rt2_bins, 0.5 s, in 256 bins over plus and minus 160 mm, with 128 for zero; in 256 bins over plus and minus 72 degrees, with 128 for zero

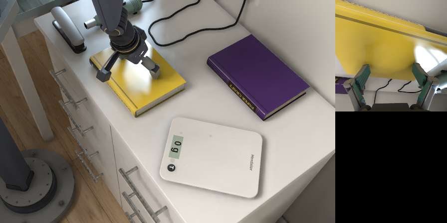R 450 102 36, 16 31 -94, -89 45 0, 96. Camera 594 -551 817, -5 56 -83, 99 16 4

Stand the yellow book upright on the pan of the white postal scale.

0 103 78 128 127 128 127 0
